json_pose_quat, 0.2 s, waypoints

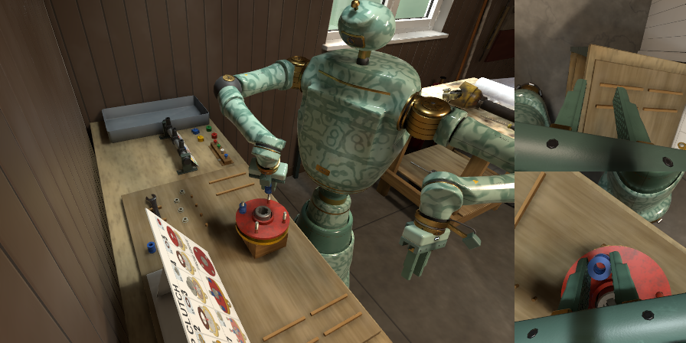R 394 -55 194, -30 -17 -94, -48 88 0, 23. L 399 413 220, 30 15 -94, 91 -35 24, 32. Base. Camera 988 414 832, -60 -52 -61, -69 72 5
{"right": {"position": [0.394, -0.055, 0.194], "rotation": [0.170, 0.246, -0.953, 0.043], "gripper": 0.023}, "left": {"position": [0.399, 0.413, 0.220], "rotation": [0.026, 0.803, 0.570, 0.171], "gripper": 0.032}, "base": [0.000, 0.000, 0.000]}

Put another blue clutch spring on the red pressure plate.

{"right": {"position": [0.392, -0.050, 0.172], "rotation": [0.165, 0.255, -0.952, 0.044], "gripper": 0.010}, "left": {"rotation": [0.029, 0.803, 0.571, 0.171]}}
